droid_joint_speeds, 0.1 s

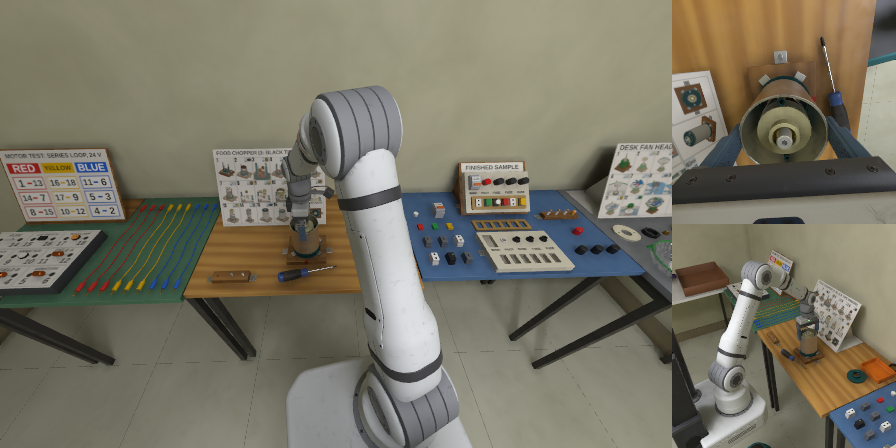R joints -13 29 103 0 48 113, 578 119 134, 0 1 -100, -98 18 0, 95. Torso joints 477. Base. Camera 3 133 710, 69 -15 -71, -21 -98 0

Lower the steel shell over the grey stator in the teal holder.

[0.00, 0.05, 0.00, 0.00, -0.05, 0.00, 0.23, 0.000, 0.000, 0.000, 0.00]
